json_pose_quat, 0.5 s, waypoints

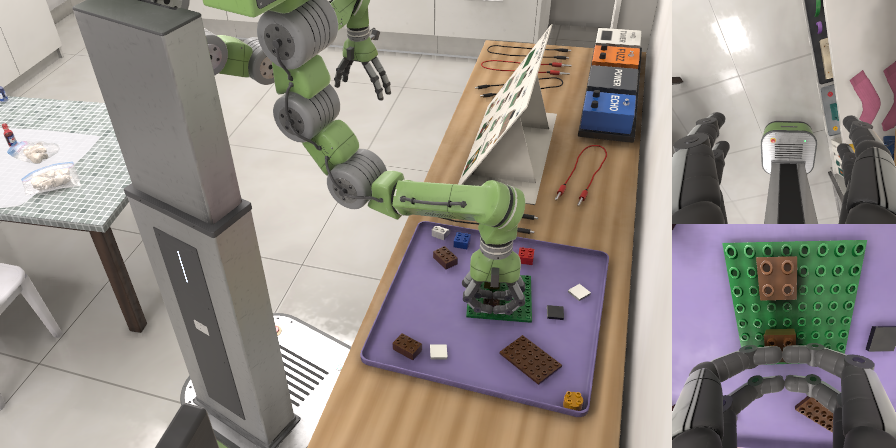R 95 -611 26, -3 -3 -100, 45 -89 2, 0, tips 18 -9 124, 18 7 124, -18 8 128, -18 -7 128. L 579 54 107, 0 0 -100, 0 -100 0, 126, tips 18 74 147, 18 -74 147, -18 -74 147, -18 74 147. Base. Camera -808 -1023 1068, 58 51 -64, 61 -79 -9
{"right": {"position": [0.095, -0.611, 0.026], "rotation": [0.013, 0.973, 0.230, -0.017], "gripper": 0.000, "thumb": [0.018, -0.009, 0.124], "index": [0.018, 0.007, 0.124], "middle": [-0.018, 0.008, 0.128], "ring": [-0.018, -0.007, 0.128]}, "left": {"position": [0.579, 0.054, 0.107], "rotation": [0.001, 1.000, 0.000, -0.001], "gripper": 0.126, "thumb": [0.018, 0.074, 0.147], "index": [0.018, -0.074, 0.147], "middle": [-0.018, -0.074, 0.147], "ring": [-0.018, 0.074, 0.147]}, "base": [0.000, 0.000, 0.000]}

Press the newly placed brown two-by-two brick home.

{"right": {"position": [0.089, -0.618, 0.046], "rotation": [0.007, 0.966, 0.258, -0.026], "gripper": 0.027, "thumb": [0.018, -0.027, 0.135], "index": [0.018, 0.026, 0.136], "middle": [-0.018, 0.026, 0.136], "ring": [-0.018, -0.026, 0.136]}, "left": {"position": [0.580, 0.050, 0.107], "rotation": [-0.001, 1.000, 0.000, -0.001]}}
